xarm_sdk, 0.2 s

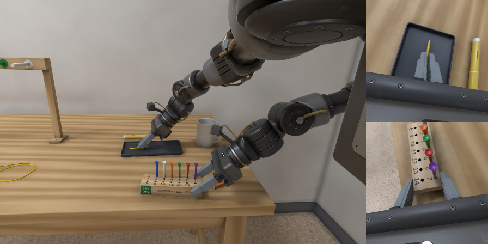R 380 327 24, -3 74 -67, 100 4 0, 50. L 609 532 20, -18 67 -72, 96 26 0, 4. Camera -104 337 362, 94 6 -32, 7 -100 3
right.set_servo_cartesian([380.1, 326.9, 23.9, 179.8, -48.1, 92.6])
right.set_gripper_position(383)
left.set_servo_cartesian([608.5, 532.1, 20.4, 179.7, -43.9, 105.5])
left.set_gripper_position(28)

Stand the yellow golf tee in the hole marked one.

right.set_servo_cartesian([380.0, 327.0, 23.8, 179.8, -48.1, 92.6])
right.set_gripper_position(270)
left.set_servo_cartesian([606.4, 532.1, 33.2, 179.5, -43.2, 105.6])
left.set_gripper_position(0)
